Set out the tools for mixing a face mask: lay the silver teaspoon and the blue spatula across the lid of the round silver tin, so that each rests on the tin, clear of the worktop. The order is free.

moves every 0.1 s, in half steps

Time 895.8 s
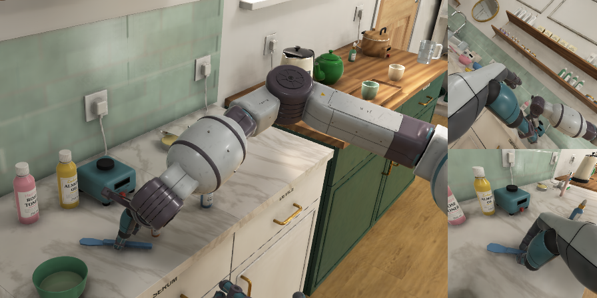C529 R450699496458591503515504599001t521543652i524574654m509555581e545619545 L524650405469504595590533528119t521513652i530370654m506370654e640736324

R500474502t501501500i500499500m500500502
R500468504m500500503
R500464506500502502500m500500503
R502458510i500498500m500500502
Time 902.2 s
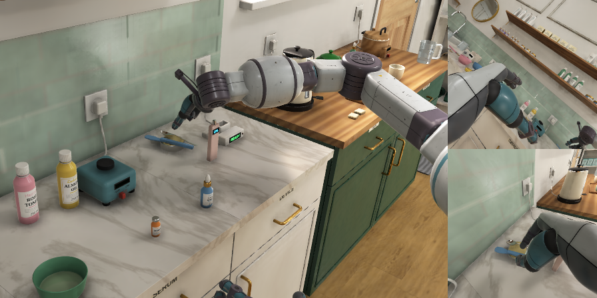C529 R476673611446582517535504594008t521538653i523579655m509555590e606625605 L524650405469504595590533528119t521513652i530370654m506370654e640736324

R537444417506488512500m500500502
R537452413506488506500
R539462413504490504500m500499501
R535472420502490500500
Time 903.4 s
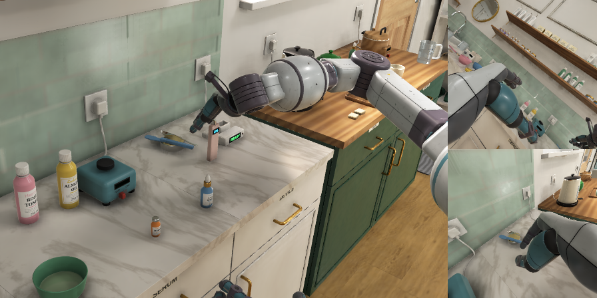C529 R490659580440579514522500598008t521538653i523579655m509554593e612624607 L524650405469504595590533528119t521513652i530370654m506370654e640736324

hold
hold
hold
hold
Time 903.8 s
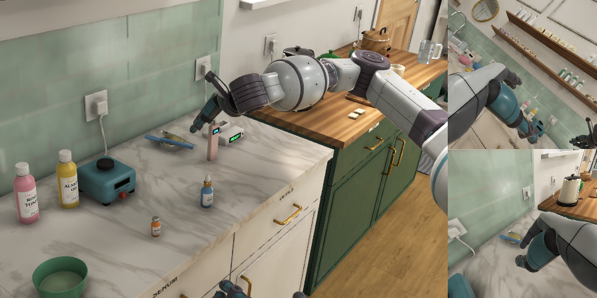C529 R490659580440579514522500598008t521538653i523579655m509554593e612624607 L524650405469504595590533528119t521513652i530370654m506370654e640736324

hold
hold
hold
hold
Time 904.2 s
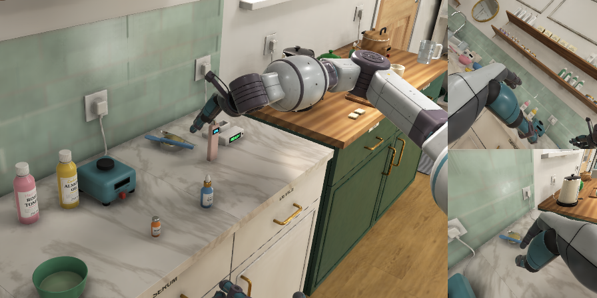C529 R490659580440579514522500598008t521538653i523579655m509554593e612624607 L524650405469504595590533528119t521513652i530370654m506370654e640736324

hold
hold
hold
hold
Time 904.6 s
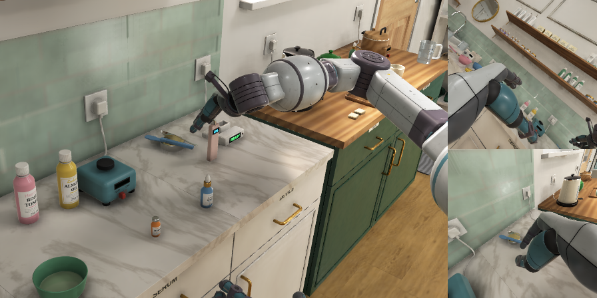C529 R490659580440579514522500598008t521538653i523579655m509554593e612624607 L524650405469504595590533528119t521513652i530370654m506370654e640736324

done
